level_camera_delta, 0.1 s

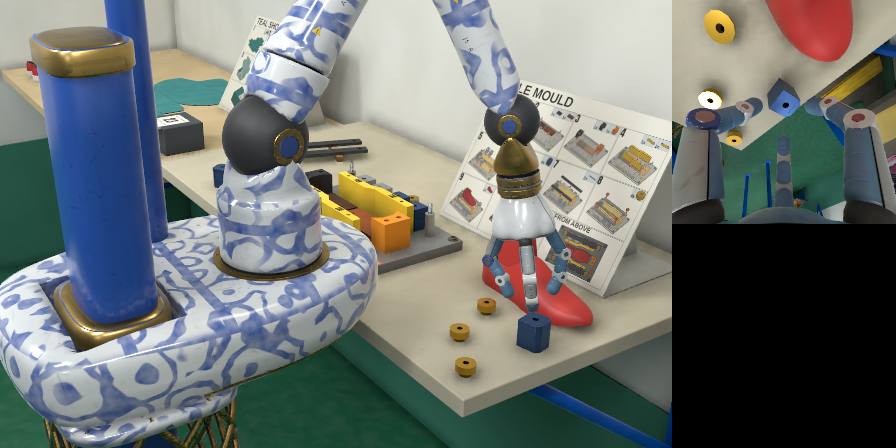R 272 582 1089, 15 98 -11, 76 -19 -62, 54, tips 0 -35 146, 30 18 147, -30 17 147. Base. Camera 1487, -1 40 92, 100 1 0

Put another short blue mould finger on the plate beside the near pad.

R501508501t500500500i501500500m500500500 B500500500
